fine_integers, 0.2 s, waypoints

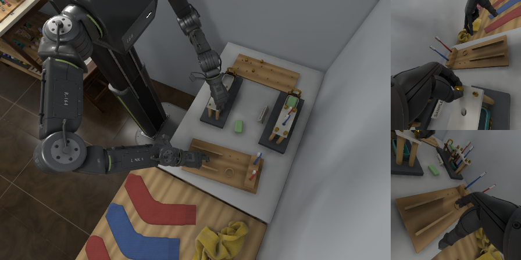R 443 -267 121, 0 0 -100, 82 57 0, 81, tips 13 -11 103, 20 89 104, 5 89 105, -8 34 56, -18 33 50. L 423 -10 148, 2 1 -100, -79 61 -1, 7, tips 11 -29 105, 19 -48 105, 6 -48 106, -9 -36 47, -18 -35 43. Base. Camera 613 -443 978, -25 32 -92, 88 46 -8
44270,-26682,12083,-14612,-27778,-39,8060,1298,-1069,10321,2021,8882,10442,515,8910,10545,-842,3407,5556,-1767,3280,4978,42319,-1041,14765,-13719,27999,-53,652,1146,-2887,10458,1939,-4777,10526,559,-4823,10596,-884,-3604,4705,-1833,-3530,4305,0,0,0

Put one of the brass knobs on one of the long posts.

44286,-26642,12069,-14613,-27779,-30,8060,1305,-1069,10330,2018,8899,10451,512,8929,10542,-848,3410,5459,-1811,3290,4880,42394,-1048,14305,-13715,28000,-67,0,1186,-4208,10047,1828,-4198,10324,458,-4022,10205,-902,-3624,4679,-1763,-3403,4430,-78,57,2
